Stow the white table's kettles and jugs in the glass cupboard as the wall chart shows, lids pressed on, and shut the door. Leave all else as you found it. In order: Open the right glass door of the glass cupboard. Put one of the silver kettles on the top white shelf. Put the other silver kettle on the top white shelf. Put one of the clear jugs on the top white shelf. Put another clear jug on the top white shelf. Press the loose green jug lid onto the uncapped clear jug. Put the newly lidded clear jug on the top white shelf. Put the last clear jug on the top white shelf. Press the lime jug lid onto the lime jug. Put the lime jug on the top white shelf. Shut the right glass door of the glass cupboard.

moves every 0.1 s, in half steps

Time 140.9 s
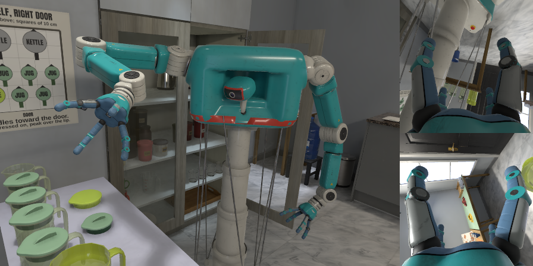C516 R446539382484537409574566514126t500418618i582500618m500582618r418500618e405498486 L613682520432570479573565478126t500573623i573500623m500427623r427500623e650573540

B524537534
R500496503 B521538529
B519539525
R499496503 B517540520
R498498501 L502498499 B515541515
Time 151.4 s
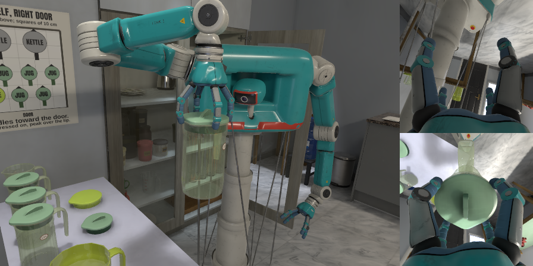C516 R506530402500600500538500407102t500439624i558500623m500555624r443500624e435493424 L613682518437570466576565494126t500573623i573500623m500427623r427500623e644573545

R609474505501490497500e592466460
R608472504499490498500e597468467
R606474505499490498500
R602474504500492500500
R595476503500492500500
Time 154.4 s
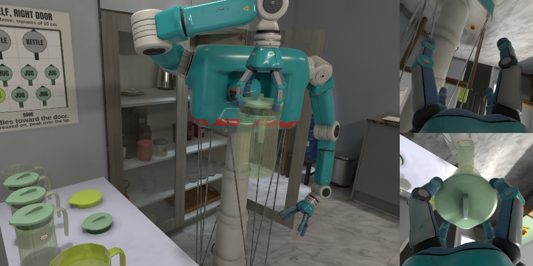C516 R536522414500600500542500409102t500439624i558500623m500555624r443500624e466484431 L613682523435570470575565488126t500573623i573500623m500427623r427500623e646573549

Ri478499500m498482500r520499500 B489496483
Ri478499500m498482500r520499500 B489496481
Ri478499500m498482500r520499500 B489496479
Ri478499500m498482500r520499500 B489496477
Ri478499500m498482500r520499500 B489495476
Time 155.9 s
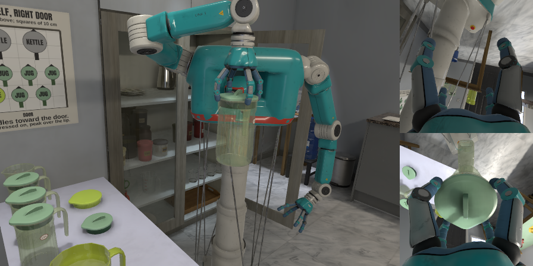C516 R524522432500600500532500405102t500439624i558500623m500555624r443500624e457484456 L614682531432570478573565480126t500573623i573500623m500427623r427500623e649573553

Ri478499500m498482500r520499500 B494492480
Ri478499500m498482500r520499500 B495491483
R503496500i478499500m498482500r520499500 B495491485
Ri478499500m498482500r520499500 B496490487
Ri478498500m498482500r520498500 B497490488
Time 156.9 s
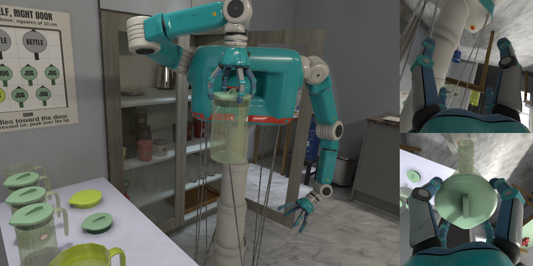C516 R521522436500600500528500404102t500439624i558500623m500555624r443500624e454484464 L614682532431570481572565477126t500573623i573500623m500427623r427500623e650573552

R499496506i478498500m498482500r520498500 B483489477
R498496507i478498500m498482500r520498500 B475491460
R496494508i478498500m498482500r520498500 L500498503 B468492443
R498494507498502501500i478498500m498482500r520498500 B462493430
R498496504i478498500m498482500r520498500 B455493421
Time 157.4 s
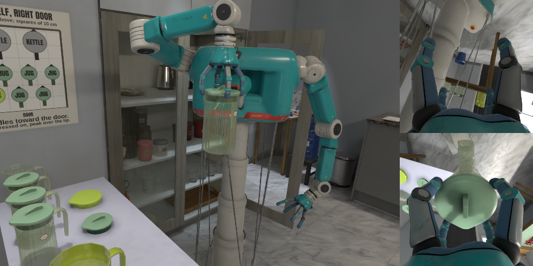C516 R514522455500600500519500402102t500439624i558500623m500555624r443500624e451484484 L615682542430570487570565471126t500573623i573500623m500427623r427500623e653573559

R500498500500500500500i478498500m498482500r520498500 L499498499 B448494413
Ri478498500m497482500r520498500 B443494407
Ri478498500m497482500r520498500 B438494403
R500496503i478498500m497482500r520498500 B434494398
Ri478498500m497482500r520498500 B430495393
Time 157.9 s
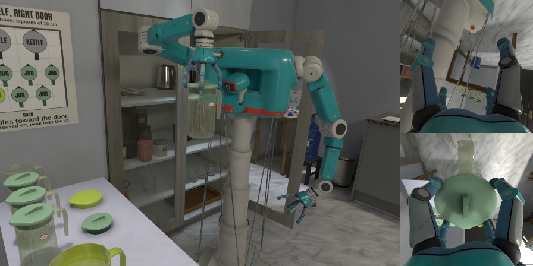C516 R500522495500600500494500400102t500439624i558500623m500555624r443500624e446484536 L620682555429570504561565454126t500573623i573500623m500427623r427500623e660573562

Ri478498500m497482500r520498500 L500498500500502500500 B428495390
Rt499511502i478498500m497482500r520498500 B426495389
Ri478498500m497482500r520498500 B424495387
Ri478498501m497482500r520498500 B423495386
Ri478498500m497482500r520498500 B424495387
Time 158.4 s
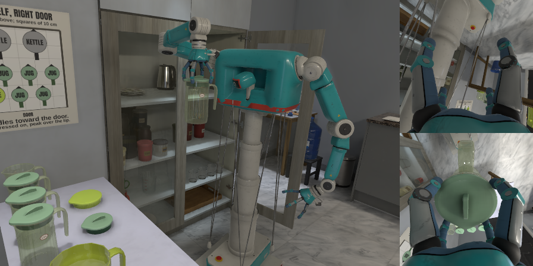C516 R496522546500600500466500406102t500439624i558500623m500555624r443500624e457484601 L628682568433570525545565438126t500573623i573500623m500427623r427500623e669573563

Ri478498500m497482500r520498500 B426494389
Ri478498500m497482500r520498500 B428494391
Ri478498500m497482500r520498500 B432494393
Ri478498500m497482500r520498500 B436494398
Ri478498500m497483500r520498500 B442493405
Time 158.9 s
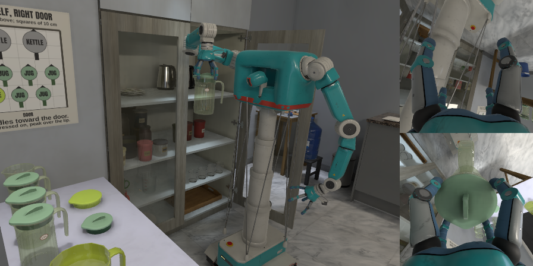C516 R507522593500600500442500418102t500439624i558500623m500555624r443500624e483484656 L639682579442570542527565429126t500573623i573500623m500427623r427500623e677573563

Ri478498500m497483500r520498500 L500498498 B448493411
Ri478498500m497483500r520498500 B454493417
Ri478498500m497482500r520498500 B461494424
R500498496i478498500m497483500r520498500 B469494433
Ri478498500m497483500r520498500 L500498500 B477493442
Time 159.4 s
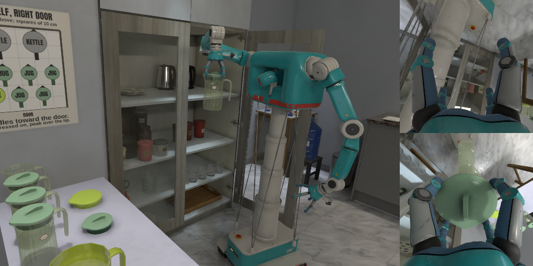C516 R518521619500600500429500429102t500439624i558500623m500555624r443500624e507484688 L647682584450570551514565425126t500573623i573500623m500427623r427500623e682573562

Ri478498500m497483500r520498500 B484493451
R498498498t499511501i478498500m497483500r520498500 L500498500500498500500 B492494464
R500498498t499511501i478498500m497483500r520498500
Rt499511501i478498500m497483500r520498500
R499498494t499511501i478498500m497483500r520498500
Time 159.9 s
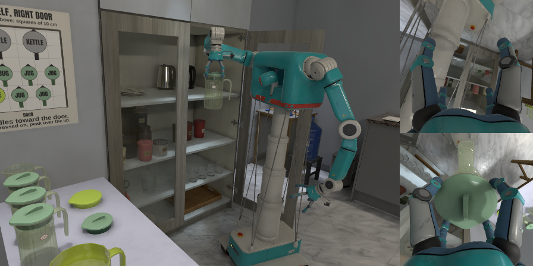C516 R518522628500600500424500435102t500439624i558500623m500555624r443500624e515484699 L645682584453570554510565425126t500573623i573500623m500427623r427500623e679573560

Rt499511501i478498500m497483500r520498500
R507494502t499511501i478498500m497483500r520498500
Rt499511501i478498500m497483500r520498500
Rt499511501i478498500m497483500r520498500
Rt499511501i478498500m497483500r520498500
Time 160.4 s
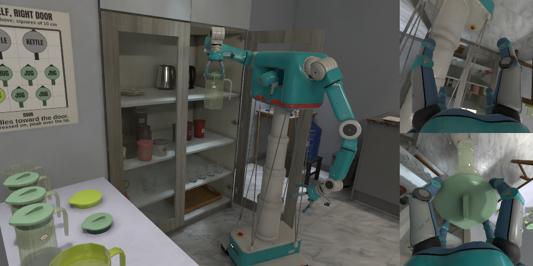C516 R519522628500600500424500435102t500439624i558500623m500555624r443500624e516484699 L645682584453570554509565424126t500573623i573500623m500427623r427500623e679573559

Rt499511501i478498500m497483500r520498500 L502498500
Rt499511501i478498500m497483500r520498500 B500500500
R504496517t499511501i478498500m497483500r520498500e499490521 L500498502
R508496541t499511501i478498500m497483500r520498500e499478546
R510496567t499511501i478498500m497483500r520498500e496484569
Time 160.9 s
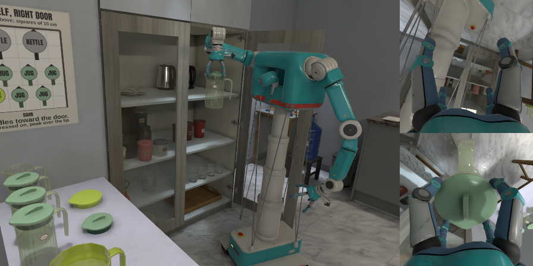C516 R520522634500600500424500435102t500439624i558500623m500555624r443500624e516482704 L645682584453570554509565424126t500573623i573500623m500427623r427500623e679573560

R514498589500498500500i478498501m497483500r520498500e496496585
R516498601i478498501m497483500r520498500e499502599
R517496605i478498501m497483500r520498500
R515496605502498500500i478498500m497483500r520498500
R512498606i478498500m497483500r520498500
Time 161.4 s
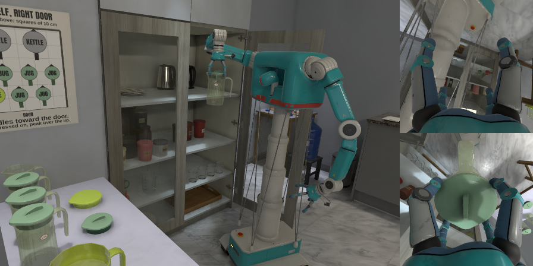C516 R523522661499600500425499433102t500439624i558500624m500555624r443500624e517482729 L645682584453570554509565424126t500573623i573500623m500427623r427500623e678573560

R507498605i479498500m497483500r520498500
R501496607i479498500m497483500r520498500
R495496606500498498500i479498500m497483500r520498500
R491498605i479498500m497483500r520498500
R484498605502498500500i479498500m497483500r520498500
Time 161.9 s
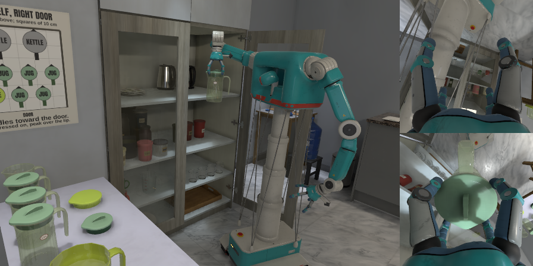C516 R522522689500600499426499433102t500439624i558500624m500555624r443500624e530482758 L645682584453570554509565424126t500573623i573500623m500427623r427500623e678573560

R478496604i479498500m497483500r521498500
R471496602i479498500m497483500r521498500
R469496600i479498500m497483500r520498500
R467496599502498500500i479498500m497483500r520498500
R465496599i479498500m497483500r520498500
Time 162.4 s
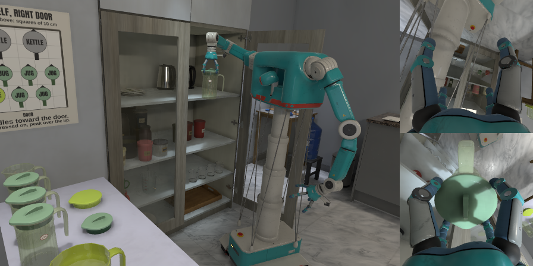C516 R515522714500600500427500432102t500439624i558500624m500555624r443500624e550480777 L645682584453570554509565424126t500573623i573500623m500427623r427500623e678573560

R465496599i479498500m497483500r520498500
R465496599i479498500m497483500r520498500
R465496599500498500500i479498500m497483500r521498500
R465496599i479498500m497483500r521498500
R466496597i479498500m497483500r521498500
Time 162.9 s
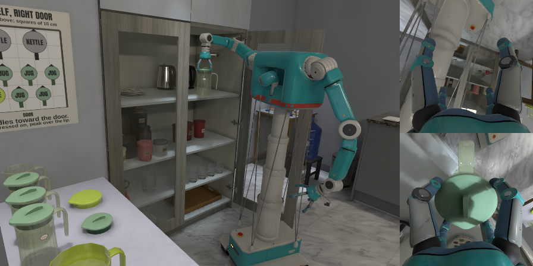C516 R504522743500600499427500431102t500439624i558500624m500555624r443500624e565476782 L645682584453570554509565424126t500573623i573500623m500427623r427500623e678573560

R468496590i479498500m497483500r520498500
R473498577i479498500m497483500r520498500
R479498559i479498500m497483500r521498500
R488496534i479498500m497483500r521498500
R495496514502498500500i479498500m497483500r521498500
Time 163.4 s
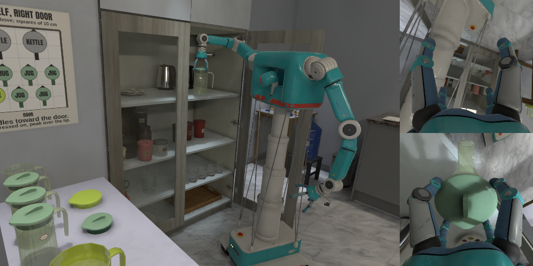C516 R499522759500600499428499431102t500439624i558500624m500555624r443500624e567475783 L645682584453570554509565424126t500573623i573500623m500427623r427500623e678573560

Ri479498500m497483500r521498500
Ri479498500m497483500r521498500
Ri479498500m497483500r521498500
Ri479498500m497483500r521498500
Ri479498500m497483500r521498500
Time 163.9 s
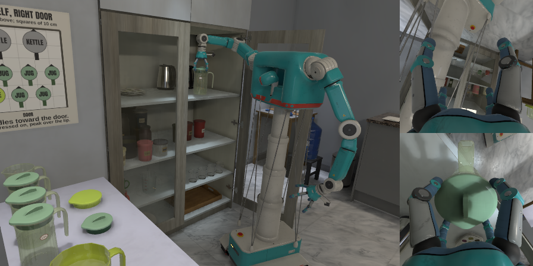C516 R498522759500600500428500430102t500439624i558500624m500555624r444500624e567475783 L645682584453570554509565424126t500573623i573500623m500427623r427500623e678573560

R501496498i479498500m497483500r521498500
Ri479498500m497483500r521498500
Ri479498500m497483500r521498500
R500498500i479498500m497483500r521498500
Ri479498500m497483500r521498500
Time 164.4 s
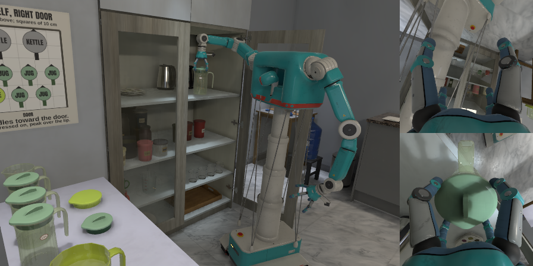C516 R498521759500600500428500430102t500439624i558500624m500555624r444500624e567475783 L645682584453570554509565424126t500573623i573500623m500427623r427500623e678573560

Ri479498500m497483500r521498500
Rt499512502i479498500m497483500r521498500 B501500499
Ri479498500m497483500r521498500 B502500498
Rt499512501i479498500m497483500r521498500 B504500495
Rt499512501i479498500m497483500r521498500 B505500492
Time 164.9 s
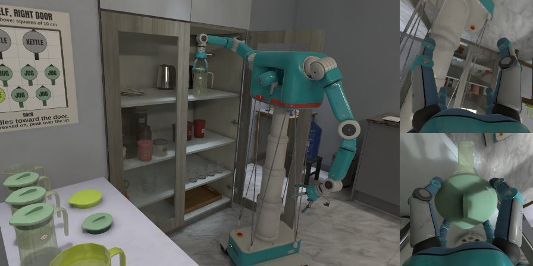C516 R498521759500600500428500431102t500439624i558500624m500555624r443500624e566475783 L644682583454570554509565424126t500573623i573500623m500427623r427500623e677573559

Rt499512501i479498500m497483500r521498500 B506500489
R502496500t499512501i479498500m497483500r521498500 B508500488
Rt499512501i479498500m497483500r521498500 B509499488
Rt499512501i479498500m497483500r521498500 B509499488
Rt499512501i479498500m497483500r521498500 B510499488
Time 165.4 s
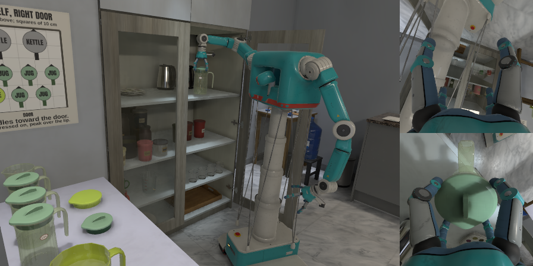C516 R499521762500600500425500434102t500440624i558500624m500555624r444500624e568475783 L637682581456570556506565424126t500573623i573500623m500427623r427500623e670573555

Rt499512501i479498500m497483500r521498500 B511499488
Rt499512501i479498500m497483500r521498500 B511498489
Rt499512501i479498500m497483500r521498500 B510498489
Rt499512501i479498500m497483500r521498500 B510498490
Rt499512501i479498500m497483500r521498500 B509498490
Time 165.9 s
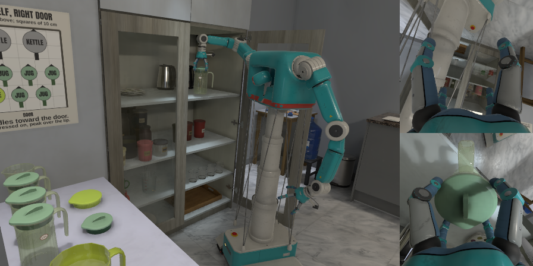C516 R499521766500600500422500438102t500440624i558500624m500555624r444500624e569475784 L628682578459570558502565424126t500573623i573500623m500427623r427500623e660573551

Rt499512501i479498500m497483500r521498500 B509497491
Rt499512501i479498500m497483500r521498500 B508497491
Rt499512501i479498500m497483500r521498500 B507497493
Rt499512501i479498500m497483500r521498500 B505496494
Rt499512501i479498500m497483500r521498500 B504496495
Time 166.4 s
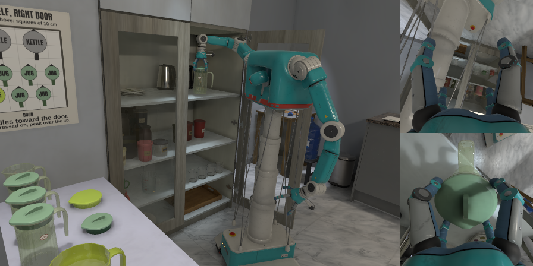C516 R498522768500600500420500440102t500440624i558500624m500555624r444500624e570475784 L623682577460570559500565424126t500573623i573500623m500427623r427500623e653573549

Rt499512501i479498500m497483500r521498500 B503496495
Rt499512501i479498500m497483500r521498500 B503496496
Rt499512501i479498500m496483500r521498500 B506496491
Ri479498500m496483500r521498500 B514496482
Ri479498500m496483500r521498500 B524495474
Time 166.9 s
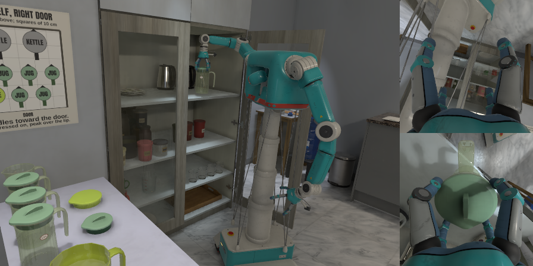C516 R503521774500600500417500445102t500440624i558500624m500555624r444500624e573475785 L615682575464570562496565424126t500573623i573500623m500427623r427500623e646573546

R496500502i479498500m496483500r521498500 B534496469
Rt499512502i479498500m496483500r521498500 L496498500 B542498466
R497498499t499512502i479498500m496483500r521498500 B548498455
R500496500500502500500t499512501i479498500m496483500r521498500 B554498441
Rt499512501i479498500m496483500r521498500 B559497433
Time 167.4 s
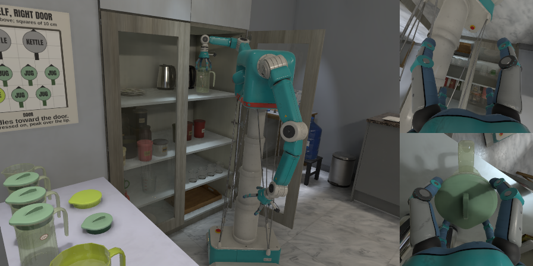C516 R503521787500600500409500459102t500439624i558500624m500555624r444500624e576475787 L582682573474570567483565426126t500573623i573500623m500427623r427500623e605573539

R498500504t499512501i479498500m496483500r521498500 B561496428
Rt499512501i479498500m496483500r521498500 B562497423
Rt499512501i479498500m496483500r521498500 L499498498 B562496423
R503494497t499512501i479498500m496483500r521498500 B561494429
Rt499512501i479498500m496483500r521498500 B557494435
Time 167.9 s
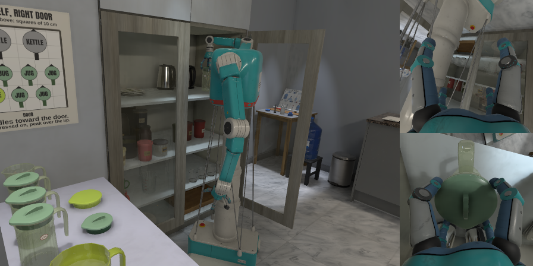C516 R514521808500600500401500487102t500440624i558500624m500555624r444500624e584475787 L528682580495570571463565434126t500573623i573500623m500427623r427500623e541573541

Rt499512501i479498500m496483500r521498500 B552494443
Rt499512501i480498500m496483500r521498500 B547493454
R503494495t499512501i480498500m496483500r521498500 L504498498 B540492469
R497498501t499512501i479498500m496483500r521498500 B531492481
Rt499512501i479498500m496483500r521498500 B522492490
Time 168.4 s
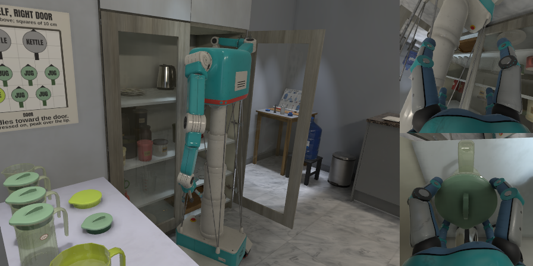C516 R527522820500600500400500509102t500440624i558500624m500555624r444500624e590475784 L490682595511570571449565443126t500573623i573500623m500427623r427500623e494573553

R502496496t499512501i479498500m496483500r521498500 L504498497 B513491503
Rt499512501i479498500m496483500r521498500
Rt499512501i479498500m496483500r521498500
Rt499512501i479498500m496483500r521498500
Rt499512501i479498500m496483500r521498500
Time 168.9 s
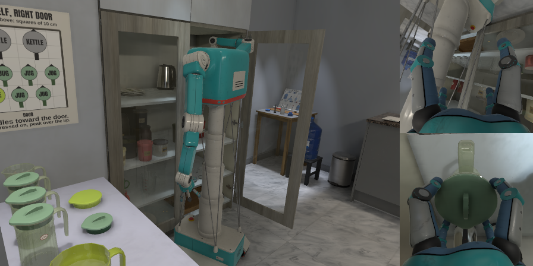C516 R523522822500600500400500509102t500440624i558500624m500555624r444500624e586475786 L488682596510570571449565443126t500573623i573500623m500427623r427500623e491573555

R500496500500498500500t499512501i479498500m496483500r521498500
Rt499512501i479498500m496483500r521498500
Rt499512501i479498500m496483500r521498500
Rt499512501i479498500m496483500r521498500
Rt499512501i479498500m496483500r521498500
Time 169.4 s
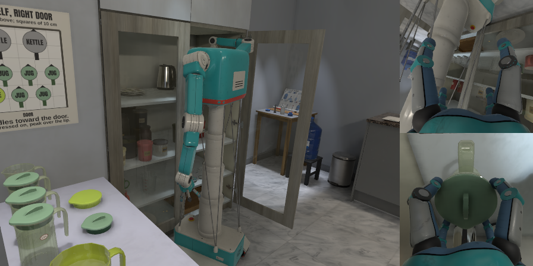C516 R523521822500600500400500508102t500440624i558500624m500555624r444500624e586475786 L488682596510570571449565443126t500573623i573500623m500427623r427500623e492573555

Rt499512501i480498500m496483500r521498500
Rt499512502i480498500m496483500r521498500 B500500500
Rt499512502i479498500m496483500r521498500 B503500500
Ri479498501m496483500r521498500 B510500500
Rt499512501i479498500m496483500r521498500 B521500500
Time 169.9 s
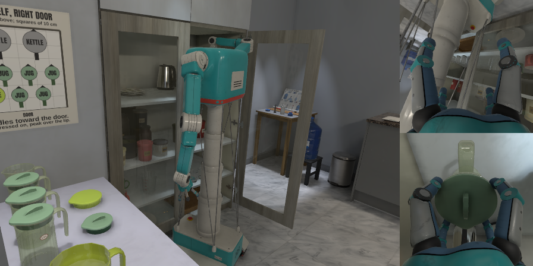C516 R521521823500600500400500509102t500439624i558500624m500555624r444500624e584475787 L484682598510570571449565444126t500573623i573500623m500427623r427500623e489573557

Rt499512501i479498500m496483500r521498500 B526500502
Rt499512501i479498500m496483500r521498500 B519501506
Rt499512501i479498500m496483500r521498500
Rt499512501i479498500m496483500r521498500
Rt499512501i479498500m496483500r521498500
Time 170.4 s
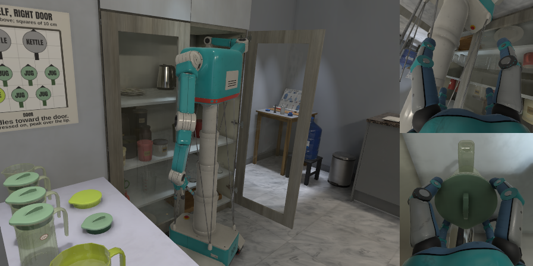C516 R514521827500600500400500508102t500440624i558500624m500555624r444500624e577475792 L479682601510570571449565443126t500573623i573500623m500427623r427500623e483573560

Rt499512501i479498500m496483500r521498500
Rt499512501i479498500m496483500r521498500
Rt499512501i479498500m496483500r521498500
Rt499512501i479498500m496483500r521498500
Rt499512501i479498500m496483500r521498500
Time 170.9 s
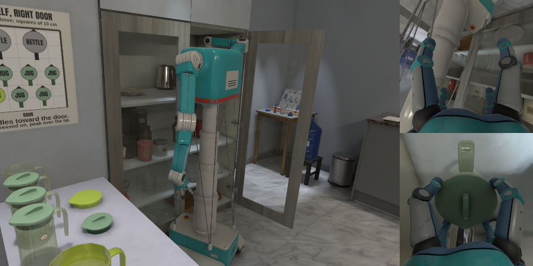C516 R513521827500600500400500508102t500440624i558500624m500555624r444500624e577475792 L479682601510570571449565443126t500573623i573500623m500427623r427500623e483573560

Rt499512501i479498500m496483500r521498500
Rt499512501i479497500m496483500r521498500
Rt499512501i479497500m496483500r521498500 B500500500
R502496501t499512501i479497500m496483500r521498500
R510496515t499512501i479497500m496483500r521498500
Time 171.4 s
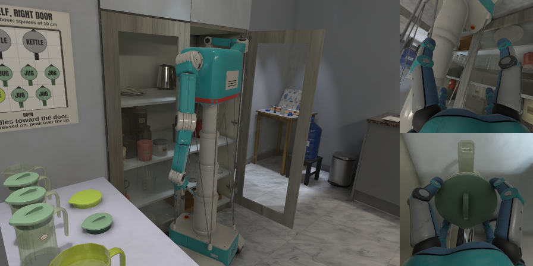C516 R513521828500600500400500508102t500440624i558500624m500555624r444500624e577475792 L479682601510570571450565443126t500573623i573500623m500427623r427500623e483573560

R520496535t499512501i479497500m496483500r521498500
R530498559t499512501i479497500m496483500r521498500
R535498575t499512501i479497500m496483500r521498500
R540498582t499512501i479497500m496483500r521498500
R543498586t499512501i479497500m496483500r521498500
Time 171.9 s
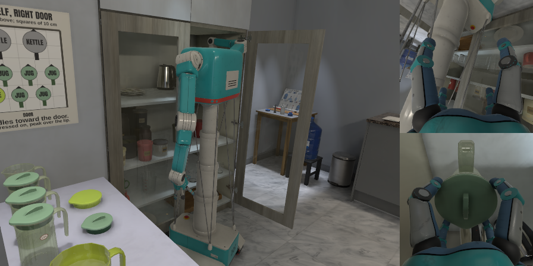C516 R521522843500600499400500508102t500440624i558500624m500555624r444500624e574477794 L479682601510570571450565443126t500573623i573500623m500427623r427500623e483573560

R533498587t499512501i479497500m496483500r521498500
R518498586i479497501m496483500r521498500
R493500578i479497501m496483500r521497500
R474504563t499512501i479497500m496483500r521497500
R468506544i479497500m496483500r521497500
